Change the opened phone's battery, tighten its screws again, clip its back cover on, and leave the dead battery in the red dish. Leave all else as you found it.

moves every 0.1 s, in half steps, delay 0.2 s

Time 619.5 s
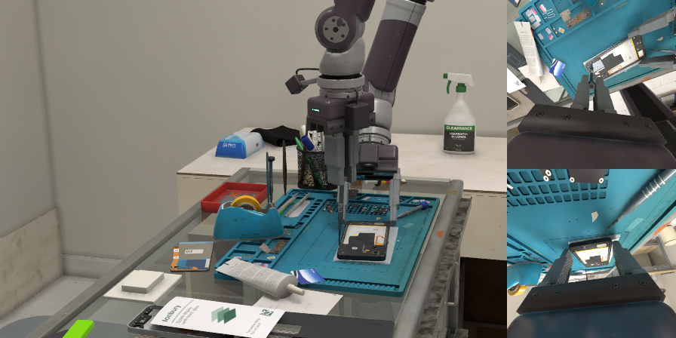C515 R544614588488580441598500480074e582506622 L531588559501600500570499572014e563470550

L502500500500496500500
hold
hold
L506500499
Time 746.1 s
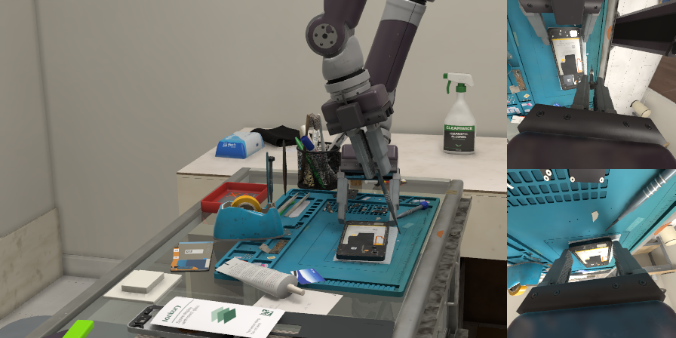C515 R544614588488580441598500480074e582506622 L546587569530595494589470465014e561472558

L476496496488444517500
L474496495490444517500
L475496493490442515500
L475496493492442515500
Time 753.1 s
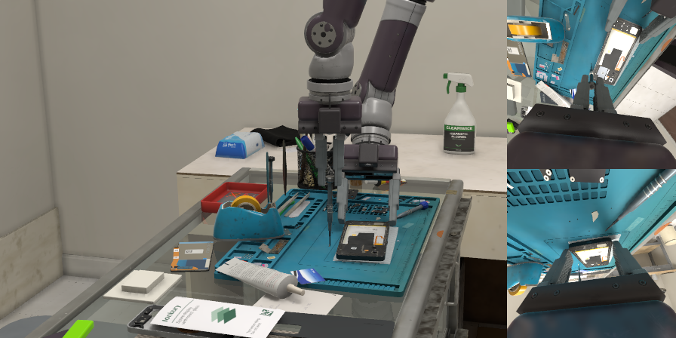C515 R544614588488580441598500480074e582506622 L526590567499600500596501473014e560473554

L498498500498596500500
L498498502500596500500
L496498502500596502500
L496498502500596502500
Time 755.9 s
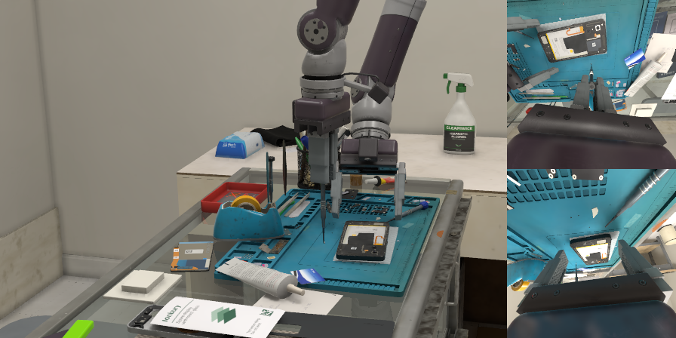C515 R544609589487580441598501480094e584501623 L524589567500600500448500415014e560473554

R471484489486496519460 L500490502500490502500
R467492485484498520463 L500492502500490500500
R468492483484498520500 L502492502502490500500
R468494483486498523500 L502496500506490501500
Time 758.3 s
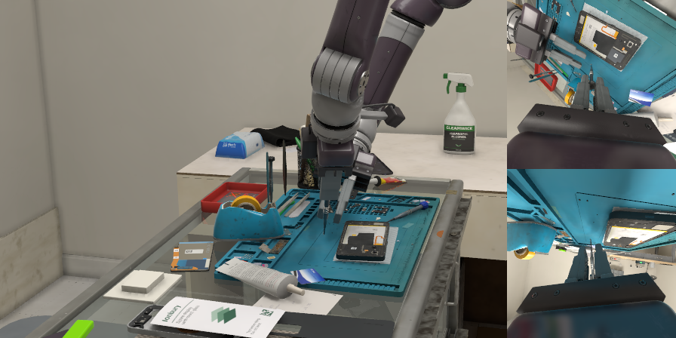C515 R527608579468557424594528481016e584517623 L526593562497584555504555417014e556482530

L505502492519488492500
L505502492519490492500
L507504493519490492500
L505504492517488492500
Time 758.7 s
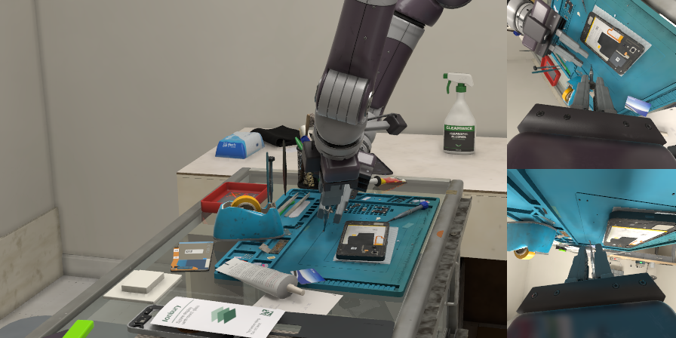C515 R527608579468557424594528481016e584517623 L526594560497576565514565425014e554487524

L505504494517490490500
L504502496515492492500
L504500496511494495500
hold
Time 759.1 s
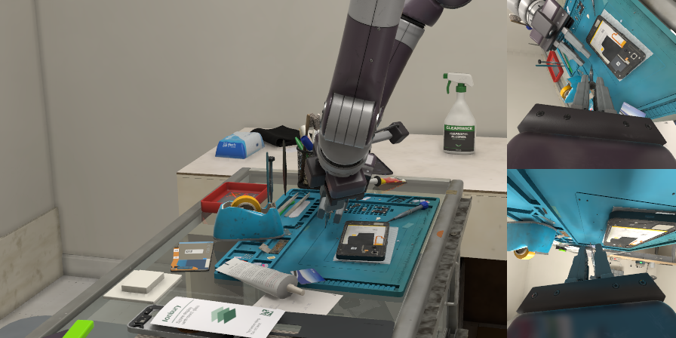C515 R527608578468557424594528481016e584517623 L527595558497567574524573436014e552492519

hold
L502498500500500500500
hold
hold
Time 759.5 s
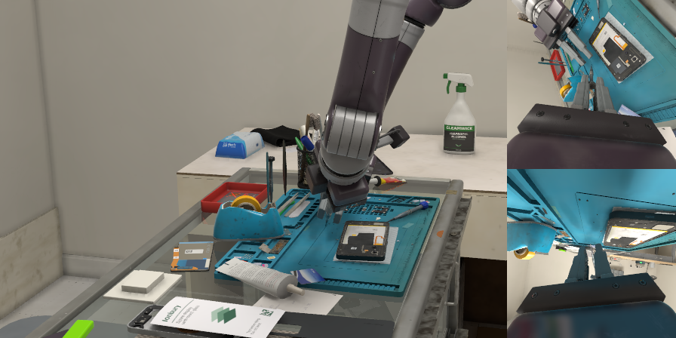C515 R527608579468557424594528481016e584517623 L527595558496564576526574439014e552493518

hold
hold
hold
R504496504
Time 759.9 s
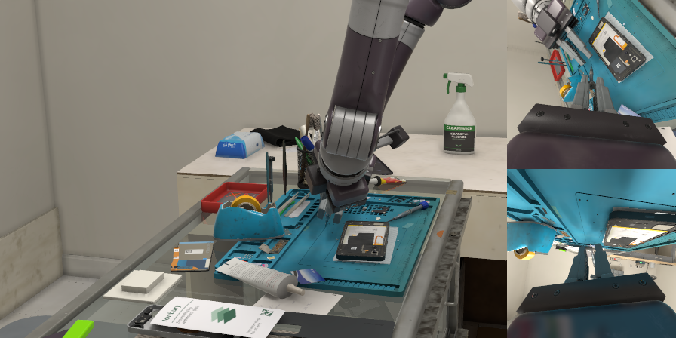C515 R527608578468557424594528481016e584517623 L527595558497564577526574439014e552493518

hold
hold
hold
R506496517e509506511 L501496508495496493500
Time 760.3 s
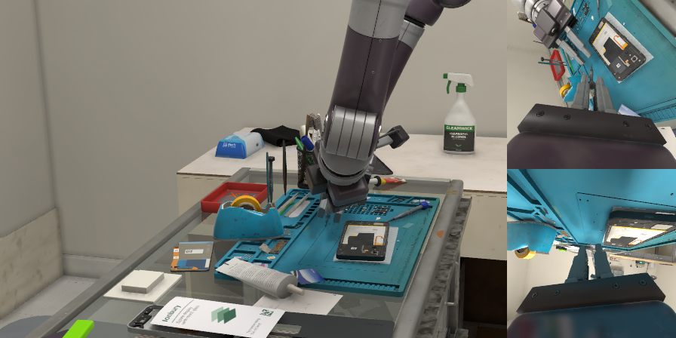C515 R527608579468557424594528481016e584517623 L527595558497564577526574439014e552493518

R510494535e518508522 L501494514485494486500
R511492549e513500530 L499492524476490481500e500482520
R513492552 L497490530468484477500
R511494547 L495490532463482474500
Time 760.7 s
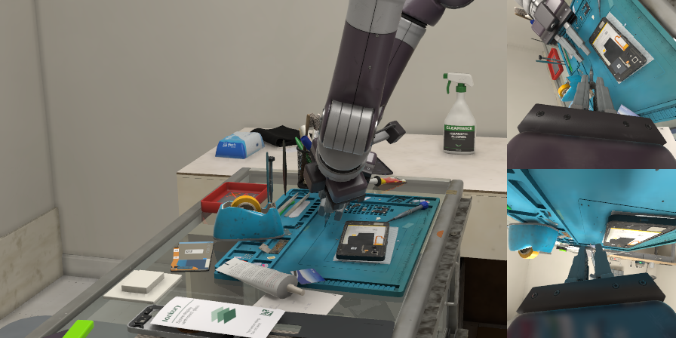C515 R528607583467557424594528481016e587517627 L526595559499569572533568435014e552489523

R510496537 L495488532463480472500
R506496521 L497488530465480474500
L497486528462478476500
R502498500 L495486528462476478500
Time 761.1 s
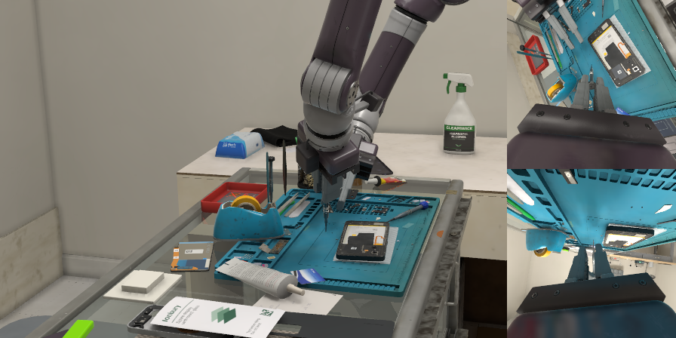C515 R530606592467557424594528480016e587516631 L525593566505585552553542426014e553481536

L495486530462476480500
L497486530462476482500
L497486530459474484500
L497486528459474486500
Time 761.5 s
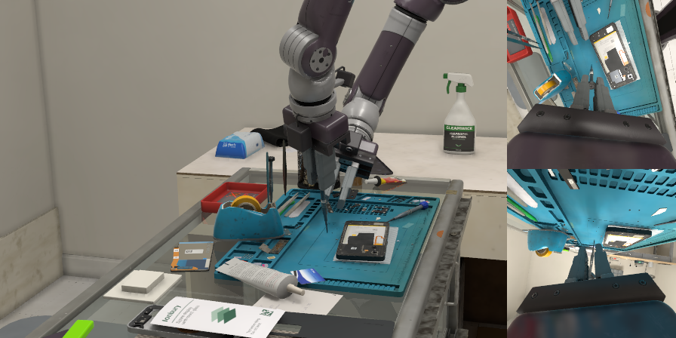C515 R530606592468557424594528481016e587516631 L524590571512595529569512429014e553477548

L495486526461474488500
L496488520467478490500
L498494516475480493500
L503504510482480496500
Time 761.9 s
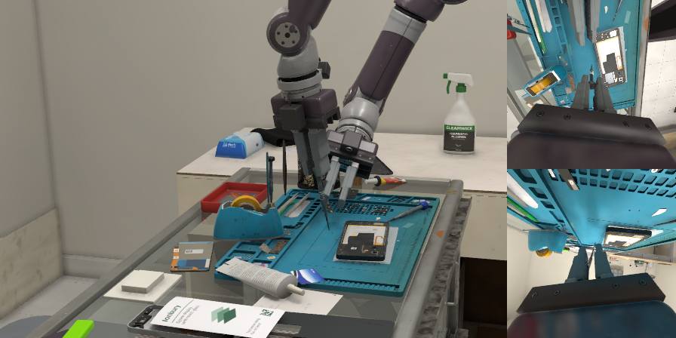C515 R530606593467557424594528481016e587516631 L522588577519598504580487442014e553479559

L507512507490478499500
L507516507494478501500
L507514507496480502500
L504508504498488502500
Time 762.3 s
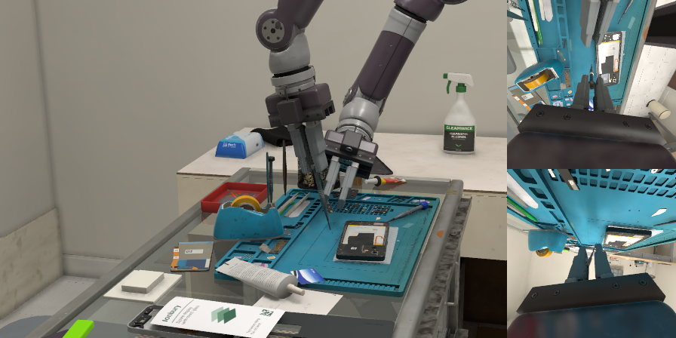C515 R530606593467557424594528481016e587516631 L523589579522597495588478457014e552482563

hold
hold
hold
hold
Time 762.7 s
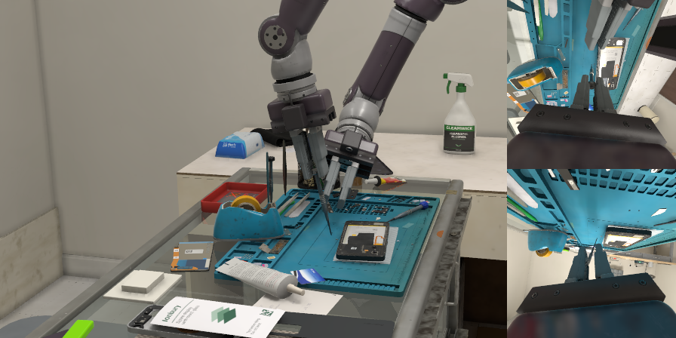C515 R530606592468557424594528481016e587516631 L523591580521598495591478464014e552483563

hold
hold
R502498498
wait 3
L504500496
L505504494
L505506494
L505504494
L504502496
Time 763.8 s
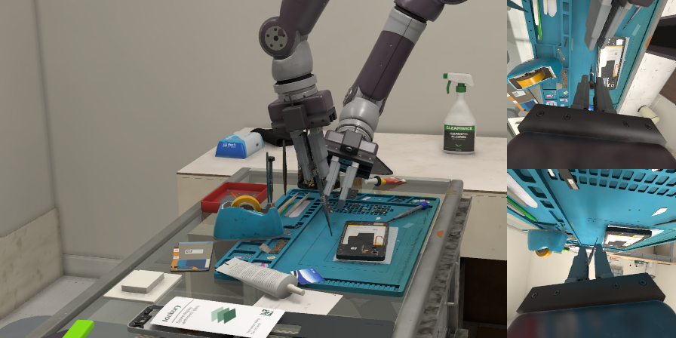C515 R530606592468557424594528481016e587516631 L523592579521598495591478464014e552483563

hold
L504498500
hold
hold
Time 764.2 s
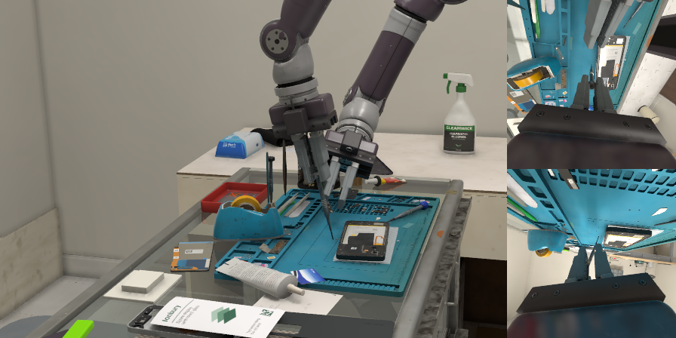C515 R530606592468557424594528481016e587516631 L524592579521598495591478464014e552483563

hold
hold
L504496498
L504494500
L504494500
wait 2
